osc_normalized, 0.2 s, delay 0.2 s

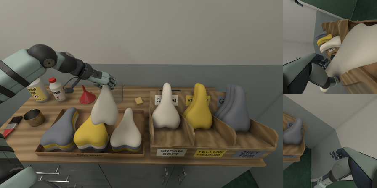R 446 -410 1341, 1 -1 -100, 91 -42 1, 81, tips 13 -10 103, 18 89 104, 3 90 105, -11 90 102. L 502 368 1178, 44 17 -88, -36 93 0, 36, tips 13 -16 104, 18 -65 105, 3 -64 105, -11 -62 102. Base. Head 23 41. Camera 131 35 1549, 69 29 -66, 39 -92 0

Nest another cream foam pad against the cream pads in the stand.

[0.000, 0.000, 0.000, 0.000, 0.000, 0.000, -1.00, 0.000, 0.000, 0.000, 0.000, 0.000, 0.000, 0.000, 0.000, 0.000, 0.000, 0.000, 0.000, 0.115, -0.279, 0.045, 0.052, -0.117, -0.002, 0.52, 0.000, 0.000, 0.000, 0.000, 0.000, 0.000, 0.000, 0.000, 0.000, 0.003, 0.010, 0.001, 0.000, 0.000, 0.000, 0.000, 0.000]
